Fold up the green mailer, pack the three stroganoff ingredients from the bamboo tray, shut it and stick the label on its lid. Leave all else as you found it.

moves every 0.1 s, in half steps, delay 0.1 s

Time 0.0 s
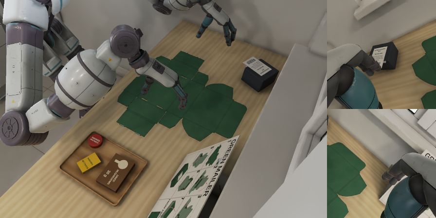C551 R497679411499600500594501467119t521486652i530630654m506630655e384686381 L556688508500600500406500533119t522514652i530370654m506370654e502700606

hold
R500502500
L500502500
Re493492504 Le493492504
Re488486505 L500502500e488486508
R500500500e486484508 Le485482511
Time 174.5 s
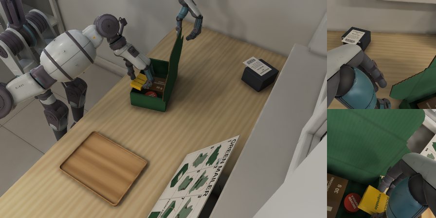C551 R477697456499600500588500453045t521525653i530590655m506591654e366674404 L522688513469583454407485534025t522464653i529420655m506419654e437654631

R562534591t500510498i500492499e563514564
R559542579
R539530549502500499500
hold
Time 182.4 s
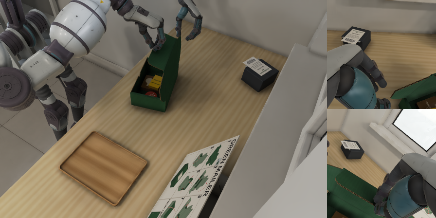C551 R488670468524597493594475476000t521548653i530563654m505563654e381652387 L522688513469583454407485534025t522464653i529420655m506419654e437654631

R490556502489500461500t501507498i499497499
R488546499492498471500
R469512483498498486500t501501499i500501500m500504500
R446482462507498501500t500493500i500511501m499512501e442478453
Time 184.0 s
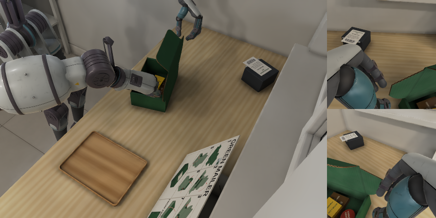C551 R484680418497584554598514484024t521536653i530580655m506581655e352627360 L522688513470584454407485534025t522464653i529420655m506419654e437654631

R575542487
R540522496
R510506498
R497500499
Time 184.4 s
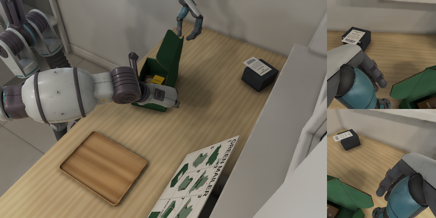C551 R497687416495583555597516484024t521536653i530580655m506581655e361631364 L522688513469583454407485534025t522464653i529420655m506419654e437654631

hold
hold
hold
R502502499
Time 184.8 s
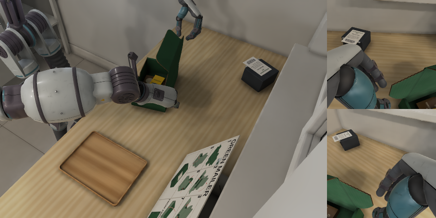C551 R496687416496583555597516484024t521536653i530580655m506581655e361631364 L522688513469583454407485534025t522464653i529420655m506419654e437654631

R502500499
hold
hold
hold
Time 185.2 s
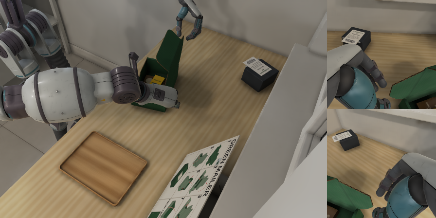C551 R496687416496584555597515484024t521536653i530580655m506581655e361631364 L522688513469583454407485534025t522464653i529420655m506419654e437654631

R504502520 L497500479501500502500
R509500540501500502500 L495500459
R512502547 L491500449501502502500
R513500540 L492498458
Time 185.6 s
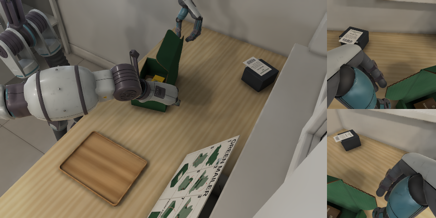C551 R497687421495583555597516484024t521536653i530580655m506581655e364632365 L521688507469583454407484534025t522464653i529420655m506419654e439656626

R507500525 L493500475
hold
hold
hold
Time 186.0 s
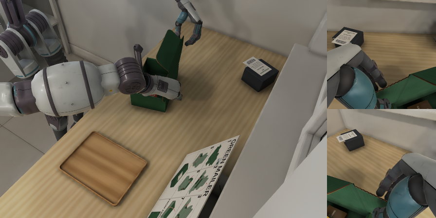C551 R499687425495583555597516484024t521536653i530580655m506581655e365633366 L520688503468583455408483535025t522464653i529420655m506419654e440657624

hold
hold
hold
R499500498 L500498500
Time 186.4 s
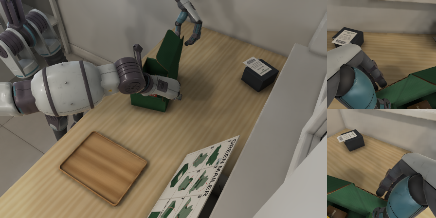C551 R499687425495583555597516484024t521536653i530580655m506581655e365633366 L520688503468583455408484535025t522464653i529420655m506419654e440657624

hold
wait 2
Rt500502500i500499500m500498500 Lt500499500i500502500m500501500
Rt500505500i500495500m500495500 Lt500496500i500505500m500505500
Rm500495500
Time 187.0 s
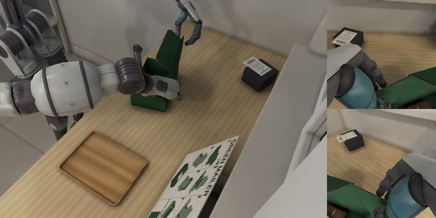C551 R499687425495583555597516484023t521537653i530580655m506580655e365633366 L520687503468583455408484535023t522464653i529421655m506420654e440657624

Rt500505500i500495500m500495500 Lt500496500i500505500m500505500
Rt500504500i500495500m500495500 Lt500497500i500505500m500505500
Rt500504500i500495500m500495500 Lt500497500i500505500m500505500
Rt500504500i500495500m500495500 Lt500497500i500506500m500505500
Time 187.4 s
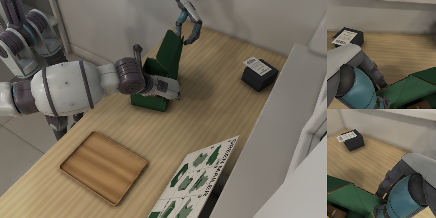C551 R499687425495583555597516484010t521543653i530573655m506573655e365633366 L520687503468583455408484535012t522459653i529427655m506426654e440657624

Rt500505500i500495500m500495500 Lt499497500i500506500m500505500
Rt500505500i500495500m500494500 Lt499496500i500506500m500505500
Rt500505500i500495500 Lt500496500m500505500
Rt500506498i500496499m500498499 Lt500496500i500501499m500504500
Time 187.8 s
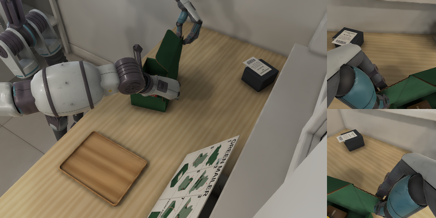C551 R499687425495583555597516484001t522546654i530568655m506568655e365633366 L520687503468583455408484535002t521456653i529434655m506433655e440657624

Rt502518493i500490495m500495496 Lt501495498i500505498m500501499
Rt503528488i499484492m500492495 Lt502484494i500512495m500504497
Rt503529487i499482492m501491495 Lt503474489i499519492m501508495
R500498500t503529488i499481492m501489495 Lt503472488i499520491m501509495
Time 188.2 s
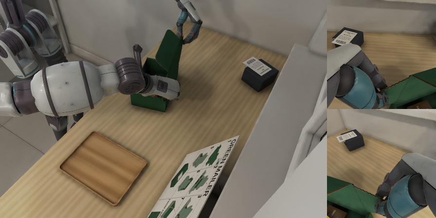C551 R499687425495583555597516484000t521549653i529566654m505567654e365633366 L520688503468583455408484535000t522454652i530435654m506434654e440657624

Lt503473489i499520491
hold
hold
Li494517492
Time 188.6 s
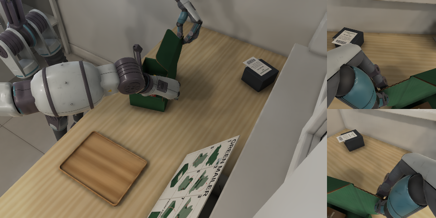C551 R499687425495583555597516484000t521549653i530566654m506567654e365633366 L520687503468583455408484535000t522454652i535438654m507434654e440657624

hold
L500500500500500500500
hold
R494500501500510500500 L495500502500490500500t506472489i503519492m500508496
